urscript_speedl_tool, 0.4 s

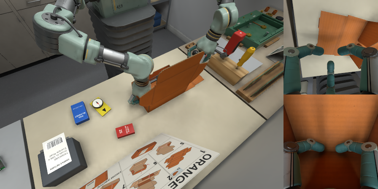R 4 581 345, 1 100 0, 5 0 -100, 30, tips 0 -24 128, 17 11 128, -22 12 130. L 287 511 532, -22 97 -10, -25 -16 -95, 35, tips 0 26 133, 22 -13 132, -22 -13 132. Base. Camera 578, 1 84 55, 100 -1 0

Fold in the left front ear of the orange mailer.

speedl(in_tool([0.000, 0.000, 0.000, 0.00, 0.00, 0.00]), a=5) # right
rq_move(185) # right
set_thumb([0.000, 0.000, 0.000]) # right
set_index([0.000, 0.000, 0.000]) # right
set_middle([0.000, 0.000, 0.000]) # right
speedl(in_tool([0.032, -0.020, 0.060, -0.01, -0.01, 0.04]), a=5) # left
rq_move(191) # left
set_thumb([0.000, 0.000, 0.000]) # left
set_index([0.000, 0.000, 0.000]) # left
set_middle([0.000, 0.000, 0.000]) # left
set_base([0.000, 0.000, 0.000])
